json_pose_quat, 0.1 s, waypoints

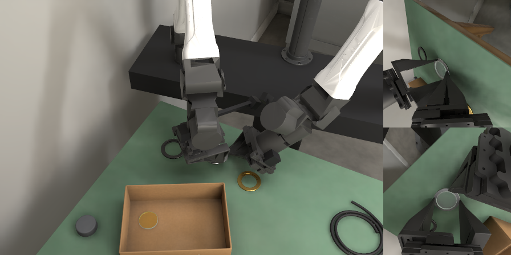R 326 -136 15, -1 0 -100, 79 61 -1, 56. L 311 -106 13, 27 -66 -70, -27 65 -71, 0. Camera 874 -27 718, -64 -20 -74, -30 95 0
{"right": {"position": [0.326, -0.136, 0.015], "rotation": [0.005, -0.440, -0.898, 0.005], "gripper": 0.056}, "left": {"position": [0.311, -0.106, 0.013], "rotation": [0.074, -0.182, 0.904, -0.380], "gripper": 0.000}}

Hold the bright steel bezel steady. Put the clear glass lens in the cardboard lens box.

{"right": {"rotation": [0.002, -0.440, -0.898, 0.001]}, "left": {"rotation": [0.077, -0.179, 0.903, -0.384]}}
